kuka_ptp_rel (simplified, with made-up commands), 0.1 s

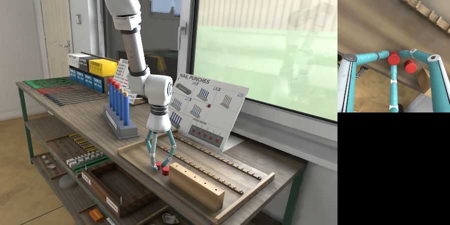R joints 58 111 -128 93 110 -23 117, -23 -745 24, 0 0 -100, -89 -46 0, 25, tips 0 -18 200, 16 9 200, -17 10 200. Torso joints 490. Base. Camera -775 -554 509, 90 -27 -34, -27 -96 4

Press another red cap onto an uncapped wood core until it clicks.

PTP_REL {A1 -0.11, A2 0.13, A3 0.25, A4 0.10, A5 -0.11, A6 -0.16, A7 0.08}
GRIP(6.1)
SET_thumb({thumb_x 0.0, thumb_y 7.2, thumb_z -2.6})
SET_index({index_x -8.9, index_y -4.7, index_z -4.5})
SET_middle({middle_x 8.6, middle_y -5.1, middle_z -4.0})
